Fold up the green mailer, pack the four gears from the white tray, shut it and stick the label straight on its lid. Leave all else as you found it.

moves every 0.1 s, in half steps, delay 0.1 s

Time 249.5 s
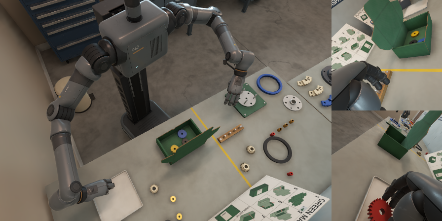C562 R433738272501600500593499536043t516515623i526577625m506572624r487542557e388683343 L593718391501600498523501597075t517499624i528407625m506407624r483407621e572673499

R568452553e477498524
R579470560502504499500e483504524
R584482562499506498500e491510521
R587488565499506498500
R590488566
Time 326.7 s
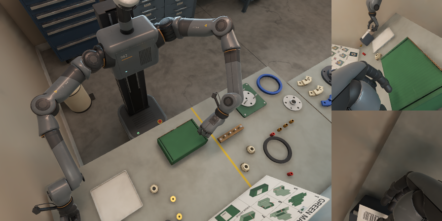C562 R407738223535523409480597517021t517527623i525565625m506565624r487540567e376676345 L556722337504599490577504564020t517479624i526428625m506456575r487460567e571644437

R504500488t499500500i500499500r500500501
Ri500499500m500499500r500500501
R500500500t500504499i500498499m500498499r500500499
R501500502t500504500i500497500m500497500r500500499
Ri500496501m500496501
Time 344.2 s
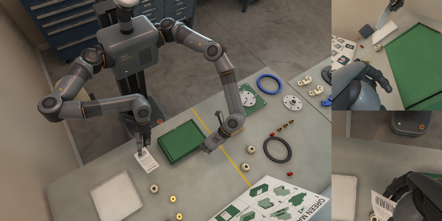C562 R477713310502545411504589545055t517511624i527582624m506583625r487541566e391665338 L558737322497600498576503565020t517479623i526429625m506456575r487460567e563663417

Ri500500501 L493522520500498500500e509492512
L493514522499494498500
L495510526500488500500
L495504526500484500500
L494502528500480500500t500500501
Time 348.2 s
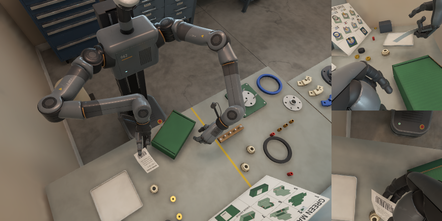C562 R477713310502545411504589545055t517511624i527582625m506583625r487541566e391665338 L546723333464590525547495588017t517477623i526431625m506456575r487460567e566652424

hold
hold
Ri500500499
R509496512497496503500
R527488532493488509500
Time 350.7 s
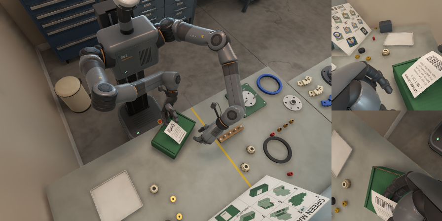C562 R513716348537526411452587505055t517511624i527582624m506583625r487541566e445651343 L546723333464590524547495588017t517477623i526431625m506456575r487460567e566652424

hold
Ri500500501
hold
hold
R499498503
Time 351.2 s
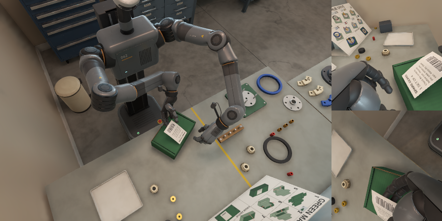C562 R513716348537526411452587505055t517511624i527583625m506583625r487541566e445651343 L546723333464590524547495588017t517477623i526431625m506456575r487460567e566652424

hold
hold
hold
hold
hold
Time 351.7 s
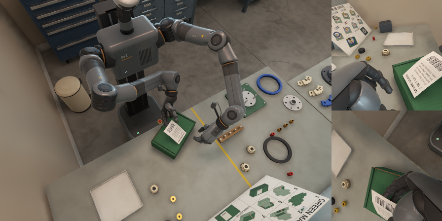C562 R513715349537526411452587505055t517511624i527582625m506583625r487541566e445651343 L546723333464590524547495588017t517477623i526431625m506456575r487460567e566652424

Ri500500499
R499502503
R498510507
R499516509499502503500
R499518509
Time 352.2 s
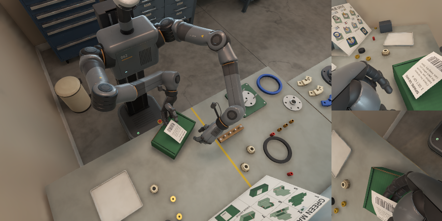C562 R513716349537526411452587505055t517511624i527582624m506583625r487541566e445651343 L546723333464590524547495588017t517477623i526431625m506456575r487460567e566652424

R497518510501500508500
R497516508506498517500i500500501
R497516503511498524500
R501516502514500525500e514498508
R501518502513500523500e518484514
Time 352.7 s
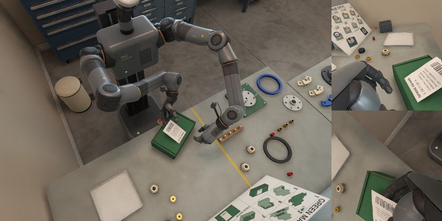C562 R512721351534533412442581508055t517511624i527583625m506583625r487541566e449654345 L546723333464590524547495588017t517477623i526431625m506456575r487460567e566652424

R502516499510498522500e519482516
R502514499510498520500
R504512499512500519500
R505512496511500517500
R505512496511500517500
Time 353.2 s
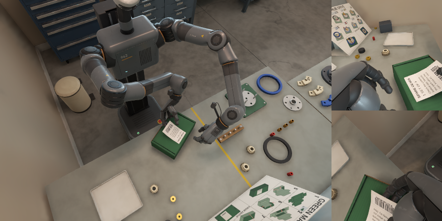C562 R513726351526548416427566516055t517511624i527582625m506583625r487541566e453652347 L546723333464590524547495588017t517477623i526431625m506456575r487460567e566652424

R504510499509500514500i500500499
hold
hold
hold
hold
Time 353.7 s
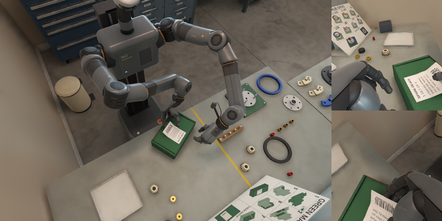C562 R513728351521556420421558519055t517511624i527583624m506583625r487541566e455654348 L546723333464590524547495588017t517477623i526431625m506456575r487460567e566652424

R500500500
hold
Ri500500501 L481502501497504497500
L455506500492506490500
L440508500489506487500
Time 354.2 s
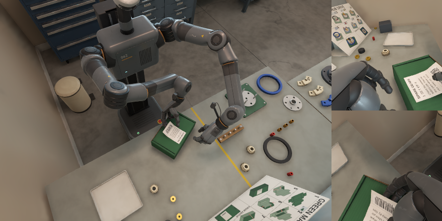C562 R513728351522555420421559519055t517511624i527583624m506583625r487541566e455654348 L545723333465590524548495588017t517477623i526431625m506456575r487460567e566652424

L436510501488506485500
L441512503489506487500
L448514503489506487500
L459518505493504492500
L468520506497502497500
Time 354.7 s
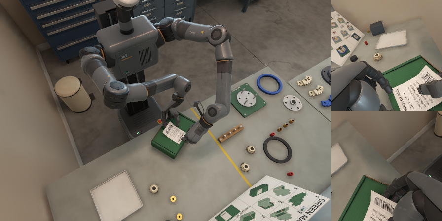C562 R513728351522555420421559519055t517511624i527582625m506583625r487541566e455654348 L530726333478596516552498585017t517477623i526431625m506456575r487460567e565647425

L479522506
Ri500500499 L487522505
L493522503
L495520504
L497518503
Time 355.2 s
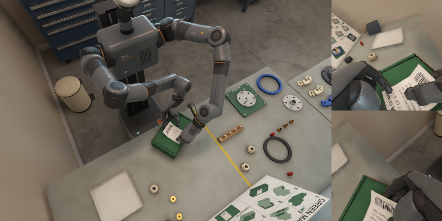C562 R513728351522555420421559519055t517511624i527582624m506583625r487541566e455654348 L525732334479597515553498585017t517477623i526431625m506456575r487460567e565648424

L501512502
L501516502
L503520501
Ri500500501 L503522503
hold
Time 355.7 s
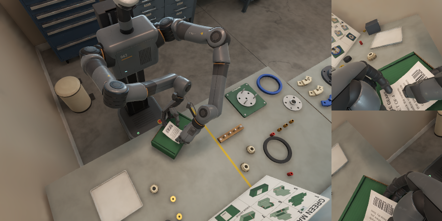C562 R513728351522555419421559519055t517511624i527583624m506583625r487541566e455654348 L524733334479597515552498585017t517477623i526431625m506456575r487460567e565649424

Lt500496500i500503500m500500499
Ri500499500 Lt500492499i499508499m500500497r500500497
Lt500487498i499513497
Li499511497m500500497r500500497
Lt499502500i501493501m500500502r500500502
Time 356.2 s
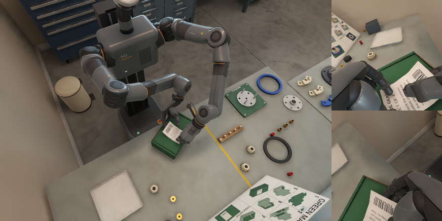C562 R513728351522555419421559519055t517511624i527582625m506583625r487541566e455654348 L525734335479597515552498585012t518475623i525438624m506456573r487460564e565649424

R499502496 L497522499t498504501m500500503r500500503
R495502498 Lt498505501
R494502500 Lt498504501i501494501
R494500502 Lt497503501i500495501
Ri500502500
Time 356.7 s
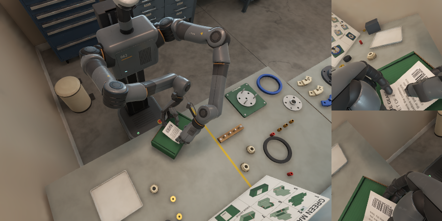C562 R512728352522555420421559519054t517511624i527580625m506583625r487541566e454654348 L524734334480597515552498585016t518477623i525433624m506456575r487460567e565649424

Ri500503499 Lt497502501i500495501
R497500499
Ri500501500 Lt497502501i500496501
hold
Li500498501
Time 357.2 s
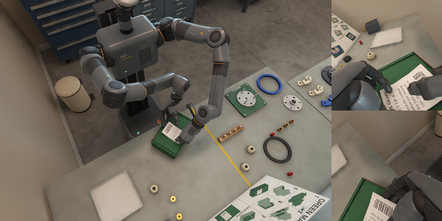C562 R511728352522555419421559519055t517511624i527583624m506583625r487541566e454654348 L524733334480597515552498585018t517477624i526429625m506456575r487460567e565649424

R502502495 Li500499501
R504504494 Lt497502500
R506504493 Li500499500
L503524503i500499500
hold
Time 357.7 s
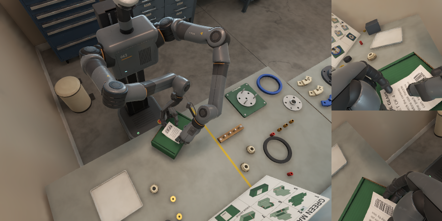C562 R512728352522555419421559519055t517511624i527583625m506583625r487541566e454654348 L524733334479597514552498585018t517477624i526430626m506456575r487460567e565649424

hold
R497502499 Li500500499
R494502500 Lt497501500i500500499
R492502501 Li500501500
R493502503
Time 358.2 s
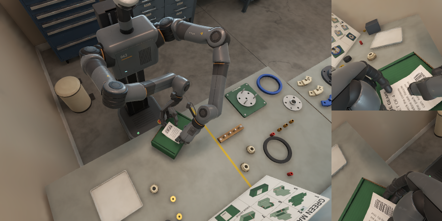C562 R511728352522555419421559519055t517511624i527583625m506583625r487541566e454654347 L524733334479597515552498585018t517477624i526429625m506456575r487460567e565649424

R494502502
R494502502
hold
Li500501500
hold
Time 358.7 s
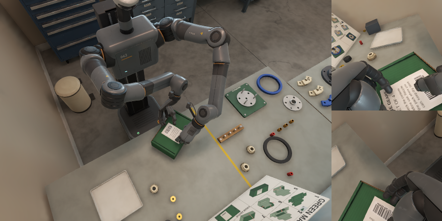C562 R509728353522555419421559519055t517511624i527583625m506583625r487541566e453654347 L524733334479597515552498585018t517477624i526430625m506456575r487460567e565649424

hold
R489486498e493472503 Lt497500500
R473472497e482446505
R463464486e467448498
R456466474
R449468457
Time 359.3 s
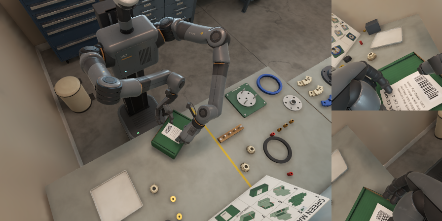C562 R504723353522555419421559519055t517511624i527583625m506583625r487541566e449645347 L524733334479597515552498585018t517477624i526430625m506456575r487460567e565649424

R444468442
R440470429
R442472417
R448478411501502502500
R455482404e421490494
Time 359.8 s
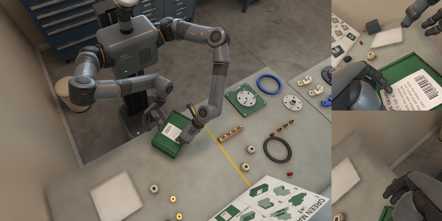C562 R488714337522555420421559519055t517511624i527583625m506583625r487541566e427639341 L524733334479597515552498585018t517477623i526430625m506456575r487460567e565649424

R459486398e426494498 Li500501499
R462486395e436500501 Lt497499500
R461488393e439504502 Lt496499500
R464488394
R462490395 Li500499501
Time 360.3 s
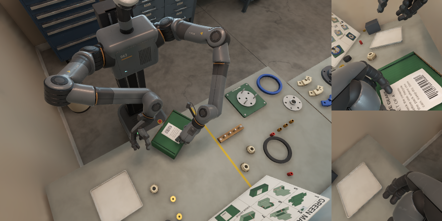C562 R477710311521555420421559519055t517511624i527583625m506583625r487541566e408639341 L524733334479597515552498585016t517477623i525431624m506456575r487460567e565649424

R465492402
R478496438
R495498476
hold
R506502498
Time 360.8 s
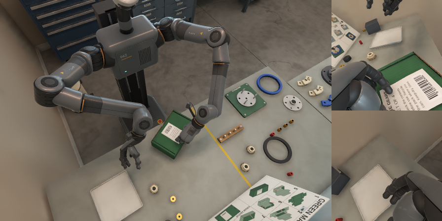C562 R469707292521555420421559519055t517511624i527583625m506583625r487541566e399640342 L524733334480597515552498585017t516477623i525432625m506456575r487460567e565649424

Lt497500500
L503512501i500499500
L499504503
L493494505i500499500
L488488507t499500501
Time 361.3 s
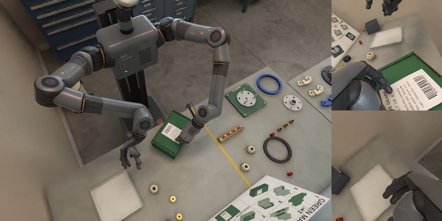C562 R469708292521555419421559519055t517511624i527583625m506583625r487541566e400640342 L524733335479597515552498585017t515477623i526431625m506456575r487460567e565649424

L479486512t501500500
L474490516t503500500
L474498516
L478508515
L485514510
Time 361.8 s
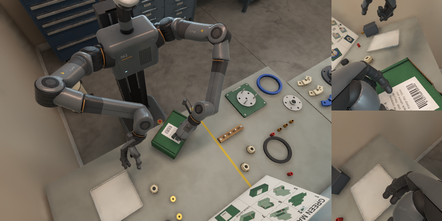C562 R469707292521555419421559519055t517511624i527583625m506583625r487541566e400640342 L519731338479597515553498585017t516477624i526430625m506456575r487460567e565646426

L491516505
L495516504
L499514503
L501516504
L501520504
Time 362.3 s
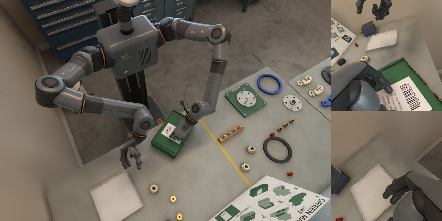C562 R470707292521555419421559519055t517511624i527583625m506583625r487541566e400640342 L516734339479597515552498585017t517477624i526430625m506456575r487460567e565646425

hold
L501518502i500501500
L499510503
L497500503
L491492505
